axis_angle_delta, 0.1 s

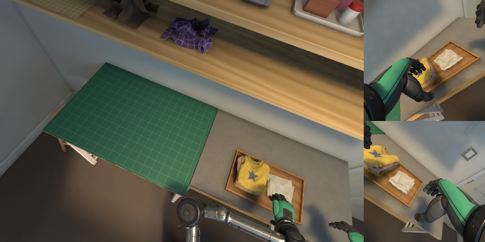R 551 -170 226, 9 7 -99, 97 23 10, 69, tips 15 5 124, 21 89 125, 4 89 125, -13 90 121, -27 88 109. L 515 68 226, 10 -5 -99, -99 -4 -10, 69, tips 15 -5 124, 21 -88 125, 4 -89 125, -13 -90 122, -27 -88 110. Base. Camera 245 472 1007, 47 16 -87, 51 -85 12

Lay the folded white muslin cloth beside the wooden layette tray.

right position: 0.2 0.0 -0.2; rotation: -0.06 1.00 -0.07 0.1; gripper: 7.0; index: 0.0 0.0 0.0; middle: 0.0 0.0 0.0; ring: 0.0 0.0 0.0; little: -0.1 0.3 -0.1
left position: 0.2 0.0 -0.1; rotation: 0.05 1.00 0.08 0.1; gripper: 6.9; thumb: 0.0 0.0 0.0; index: 0.0 0.0 0.0; ring: 0.0 0.0 0.0; little: -0.1 -0.3 -0.1
